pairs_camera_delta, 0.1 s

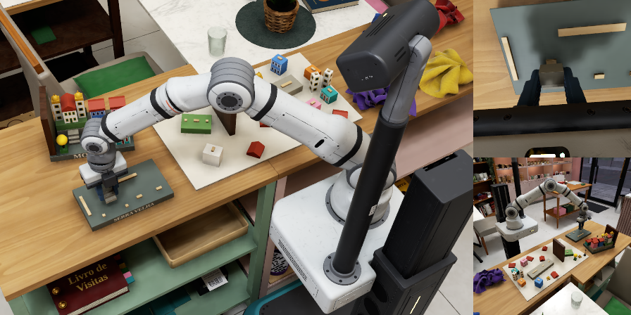R -340 93 1696, -4 64 76, 86 -37 36, 29. Base. Camera 1437, 5 -64 -76

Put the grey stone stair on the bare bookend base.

position x=+0 y=+3 z=+6 rotation rx=-0.4 ry=-0.3 rz=+0.2 grip=-29 | base forward=+0 left=+0 turn_left=+0.0
